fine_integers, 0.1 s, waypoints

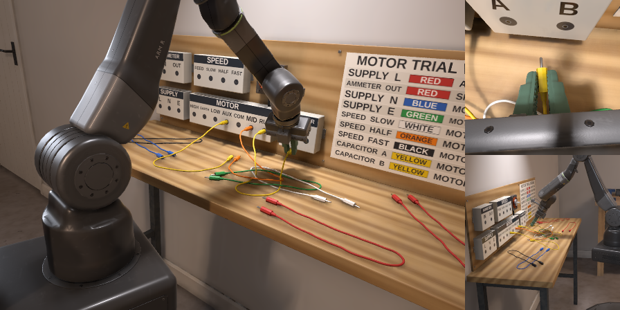R 625 83 889, 50 28 -82, 48 -88 0, 11. Base. Camera -32 -545 1187, 55 76 -34, 82 -57 5
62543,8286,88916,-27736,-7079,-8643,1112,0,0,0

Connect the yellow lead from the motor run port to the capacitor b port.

62905,6958,93348,-28335,-5550,-8962,0,-3,56,0
